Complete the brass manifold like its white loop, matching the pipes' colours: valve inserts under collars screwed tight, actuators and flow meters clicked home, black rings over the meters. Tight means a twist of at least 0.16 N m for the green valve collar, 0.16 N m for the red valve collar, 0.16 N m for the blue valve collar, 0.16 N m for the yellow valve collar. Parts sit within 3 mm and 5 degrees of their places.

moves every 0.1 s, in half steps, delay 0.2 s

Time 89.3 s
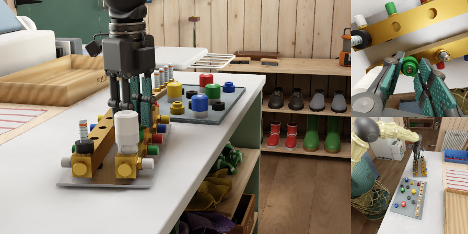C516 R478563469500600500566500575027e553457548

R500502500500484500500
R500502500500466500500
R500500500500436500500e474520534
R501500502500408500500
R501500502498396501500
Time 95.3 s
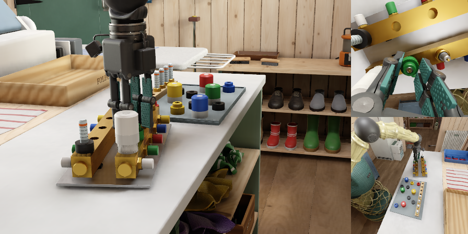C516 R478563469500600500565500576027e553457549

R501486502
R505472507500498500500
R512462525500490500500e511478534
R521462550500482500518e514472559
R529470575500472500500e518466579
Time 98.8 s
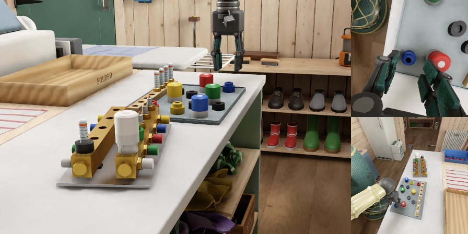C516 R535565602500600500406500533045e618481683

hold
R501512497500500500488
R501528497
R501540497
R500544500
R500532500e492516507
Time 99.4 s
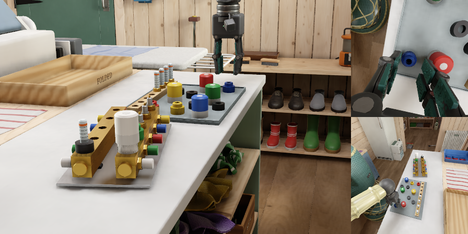C516 R535568601500600500406500533033e617482684

R502518499
R501510497
hold
hold
R500498500500500500466
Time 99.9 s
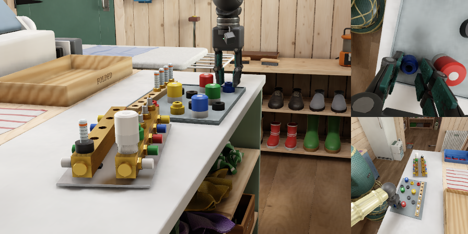C516 R535575601500600500406500533033e615484684

hold
hold
hold
hold
hold
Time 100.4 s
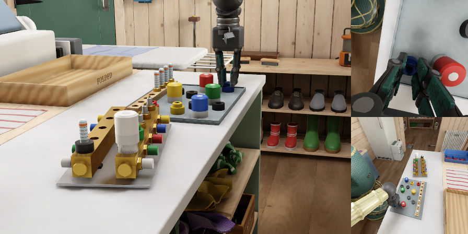C516 R535575601500600500406500533020e615484684

R500484500
R499464496
R493450483500492500500
R483446468500480500500
R469448441500472500500e454462464
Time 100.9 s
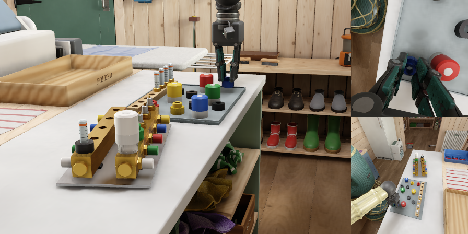C516 R535570601500600500406500533019e616483684

R456454420500466500500e431458450
R452464409500464500500e420458439
R450470404498464501500e419464435
R450476404498464501500e418470433
R447480403498462501500e418478431
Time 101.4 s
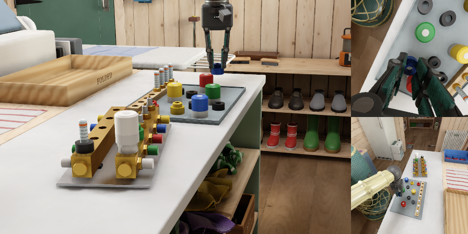C516 R525558582501600501400500504019e602472672

R447484403498462501500e419486430
R449486402498464501500e421490430
R449488402498464501500e423496429
R447490403499464503500e426500426
R447494403499464503500e428504425
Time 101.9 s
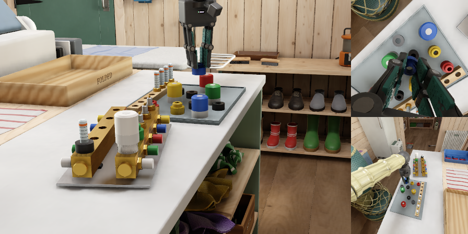C516 R511553556501600501405501470019e580466652

R447494403498462501500e432508424
R447494403498462501500e433512421
R447498403498464501500e435518420
R447500403499464503500e438520419
R448502404499464503500e442524417
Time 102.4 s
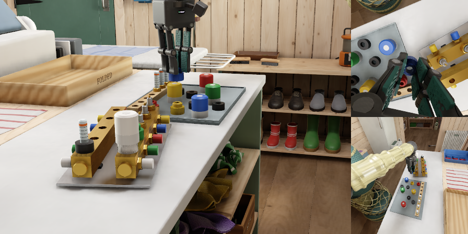C516 R496551530501600501421501439019e560468631

R451504412498464501500
R458508424498464501500
R466510440499464503500
R475512458499464503500
R484512476499474503500e481524484
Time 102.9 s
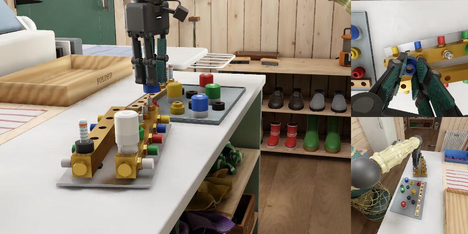C516 R484552506501600500446501416019e545474609

R493510488498486501500
R497506497500494500500
R500500500500498500500
hold
hold
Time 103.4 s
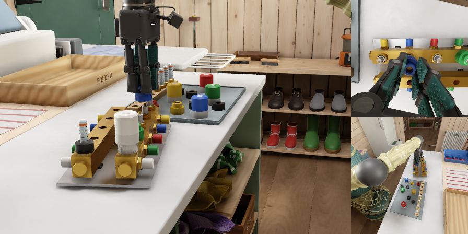C516 R481554501500600500461500408019e540478604

R501512502
R503524501
R502528499
R500524500
R500522500
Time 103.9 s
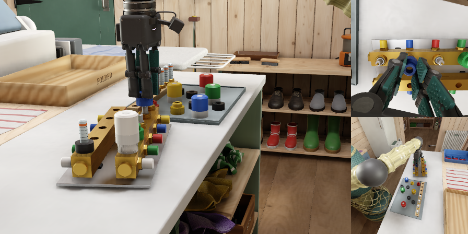C516 R481557501500600500461500408019e540479604

R500518500
R500516500
R500512500500502500500
R500508500500516500500e499502498
R498504501501534502500e503492497
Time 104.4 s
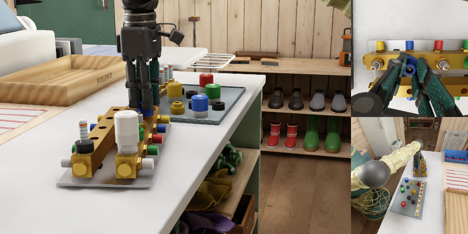C516 R481562501500600500461500408019e539481604

R498504501502564499500
R498504501502592499500e514464480
R498504501503606501500
R498504501502608499500e521456471
R498504501504608499500
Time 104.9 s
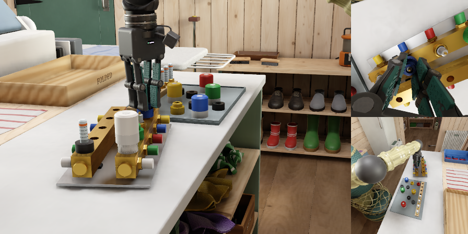C516 R481563501500600499418500442019e541477602

R498504501504608499500e520456464
R498504501504608499500
R498504501502608499500
R498504501502608499500e527456453
R498504501504606499500
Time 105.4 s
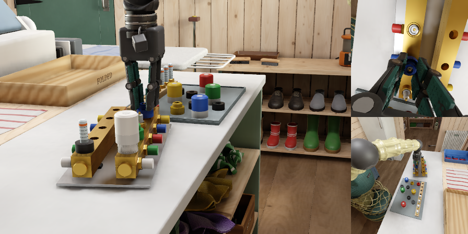C516 R481563501500600499407500537019e547464593

R498504501502606499500e527458447
R498504501502608499500
R498504501502608499500
R498504501502608499500e532464434
R498504501504608499500
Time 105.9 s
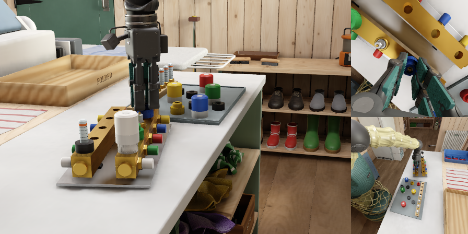C516 R481563501500600499481501598019e554452580

R496504501502604499500
R496504501502584499500
R496504501504562499500e519488454
R496502501502534499500
hold
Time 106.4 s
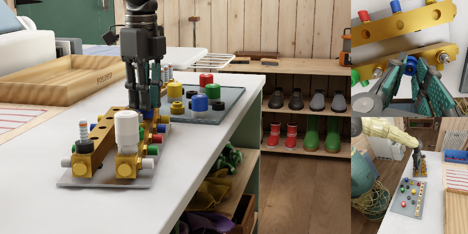C516 R482563501500600499564501577019e563444563

hold
R496502501502500499510
R496502501502500499508
hold
hold
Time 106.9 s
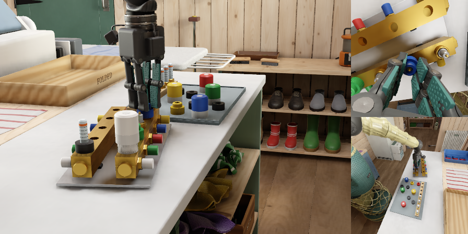C516 R481563501500600500571500571026e564443561

R502500499501498502500
R502498499501484502500
R502496499500466500500
R500498500499434498500
R500500500500406500500e466528567
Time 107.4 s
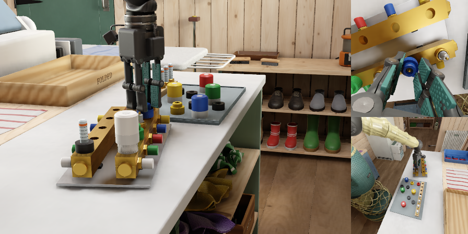C516 R481563501500600500565500576027e564443561

R500500500498394501500
R501500502498392501500
R500500500500392500500e466540562
R501500497500392500500
R500500500498392501500
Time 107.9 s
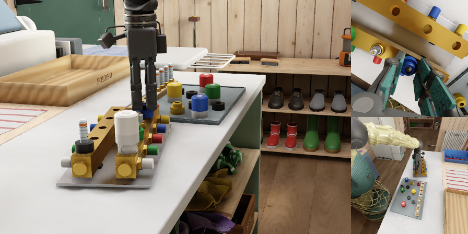C516 R481562502500600500481500598027e556450577

R500500500498392501500e468548555
R502500499500390500500
R500502500500392500500
R500500500498392501500e475548540
R502500499498392501500
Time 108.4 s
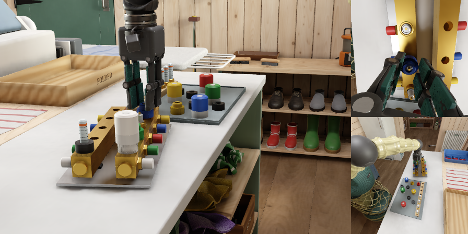C516 R481562501500600500406500535027e548462591

R500500500500392500500e474552534
R501500497500392500500
R500500500498392501500
R500500500498390501500e482546524
R502500499500392500500
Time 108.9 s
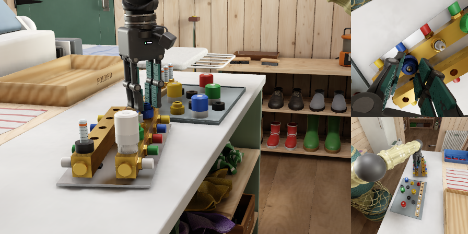C516 R481562501500600500421500438027e541475600

R500502500500396500500e483542517
R500500500498414501500
R502500499498438501500
R501500497500468500500
R501500497
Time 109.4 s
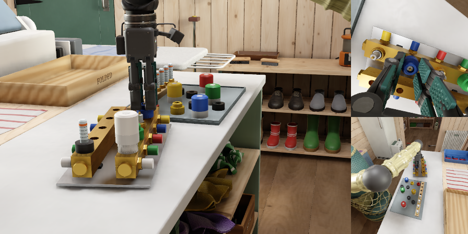C516 R481562502500600500500500400027e537486606

R500500500500498500500
R501500502500500500472
Re498506501
hold
hold
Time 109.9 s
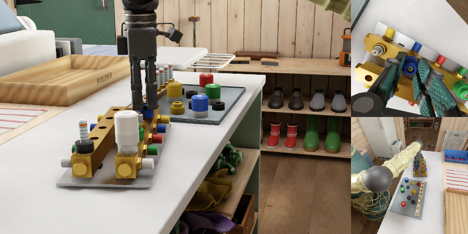C516 R481562501500600500509500400021e537487606

R498500501500506500500
R498500501500530500500
R498500501500560500500e508478493
R498500501502584499500e510470487
R498500501502600499500e513464484
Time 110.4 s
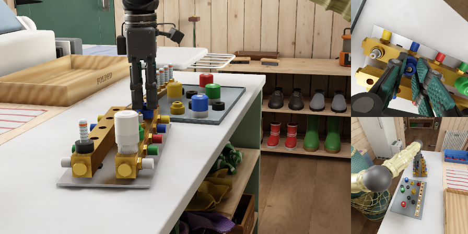C516 R481562501500600500494500400020e537486606

R498500501502606499500
R498500501502606499500e518456476
R498500501504606499500e518458474
R498500501504608499500
R498500501504608499500e521452466
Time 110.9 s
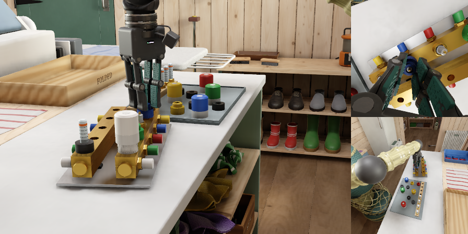C516 R481562501500600499417499445020e541477602

R499500503504606499500
R499500503504606499500e523454461
R499500503504608499500
R498500501501608497500e526456456
R498500501502606499500
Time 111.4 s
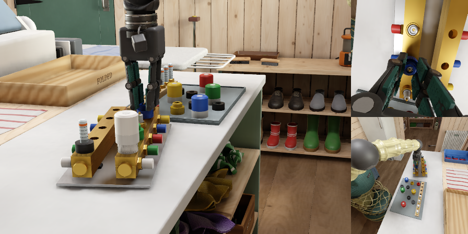C516 R481563501499600499408500539020e546465594

R499500503504606499500e529458448
R499500503503606497500
R499500503502606499500
R499500503502606499500e533458436
R498500501502606499500
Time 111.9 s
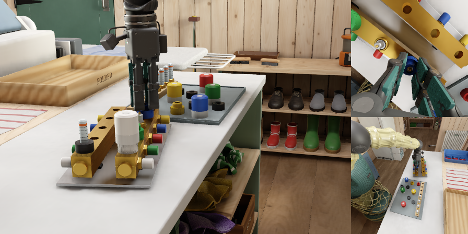C516 R481563501500600499482501598020e554453581

R498500501502602499500e534468433
R498498501504584500500
R498498501504560500500
R498498501502532499500
hold
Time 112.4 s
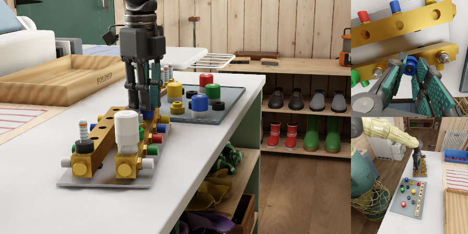C516 R481563501500600499564500577020e563444565

hold
R498498501503500501510
R498498501503500501507
hold
hold
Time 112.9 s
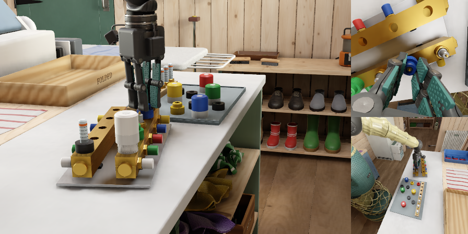C516 R481562501500600500571500570025e564443561

R500500500500498500500
R500502500500484500500e490508519
R500502500500464500500
R501502502499434498500
R502500499500406500500
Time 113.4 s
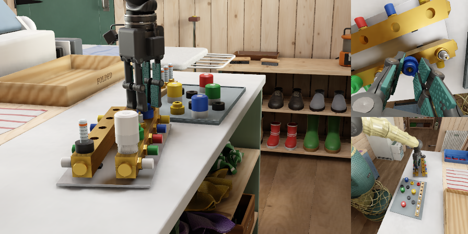C516 R481563501500600500565500576027e564443562

R500500500498394501500e463534570
R500500500498392501500
R500500500498392501500e463544566
R502500499500392500500
R500500500500392500500e467546554
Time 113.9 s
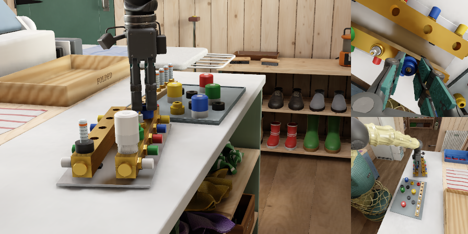C516 R481563502500600500481500598027e556451577

R500500500500392500500
R502500499498392501500e471550548
R501500497498392501500
R500500500500392500500e474550538
R500500500500392500500
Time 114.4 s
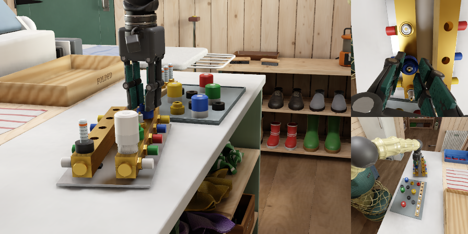C516 R481563501500600500406500535027e547463592

R502500499498392501500e476548533
R502500499498390501500
R500500500500390500500e480546525
R499500498500392500500
R501502497498392501500e482544520
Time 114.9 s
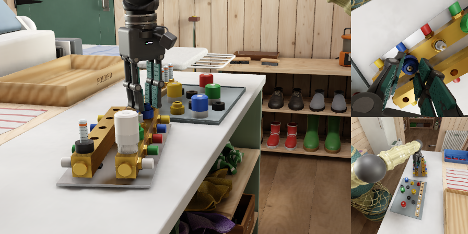C516 R481562502500600500421500438027e541476601

R502500499498396501500
R501500502500414500500e488534513
R500500500500438500500
R499500498500468500500
R501498497500490500500
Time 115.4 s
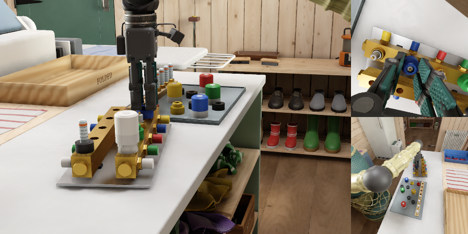C516 R481563502500600500500500400027e537487606

hold
R500500500500500500473
hold
R500500500
hold
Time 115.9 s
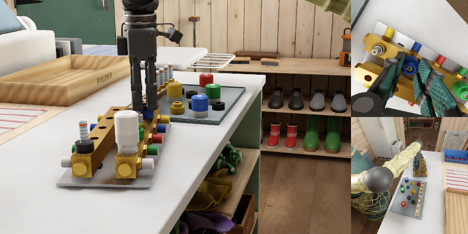C516 R481563501500600500509500400024e536488606

R500500500500506500500
R500500500500532500500
R500500500500560500500e506482493
R498500501502584499500
R498500501502598499500e513464484
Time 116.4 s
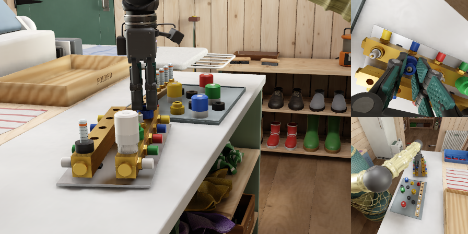C516 R481563501500600500493500400020e537487606

R498500501502604499500
R498500501502606499500e517458478
R498500501504606499500
R498500501504606499500e519456471
R498500501504606499500
